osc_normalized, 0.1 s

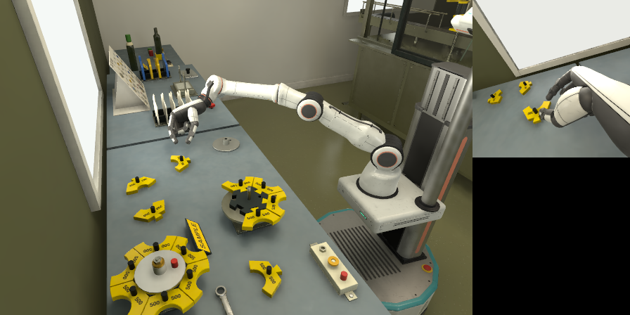R 853 -235 69, 21 75 -63, 96 -27 0, 11, tips 31 42 177, 30 91 178, 8 57 91, -14 53 83, -30 53 77. Camera 894 895 700, -19 -82 -55, -97 24 -3

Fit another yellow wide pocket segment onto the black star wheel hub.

[0.006, 0.029, -0.013, 0.000, 0.000, 0.000, 0.84, 0.000, 0.000, 0.000, 0.000, 0.000, 0.000, 0.000, 0.000, 0.000, 0.000, 0.000, 0.000, 0.000, 0.000, 0.000]
